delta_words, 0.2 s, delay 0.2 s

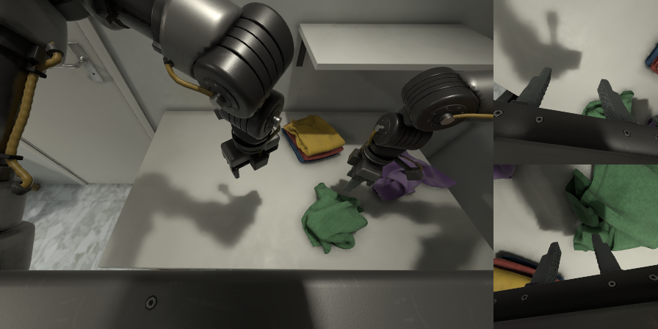R 315 469 274, -3 100 1, -49 0 -87, 46. L 7 370 258, 0 98 18, 87 -9 48, 69. Base. Head 0 54. Camera 573, 0 81 58, 100 0 0

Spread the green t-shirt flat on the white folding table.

R left 11 down 15 near 4 tipnear 1 cw 11 tipright 1 close 4 L right 0 E500500
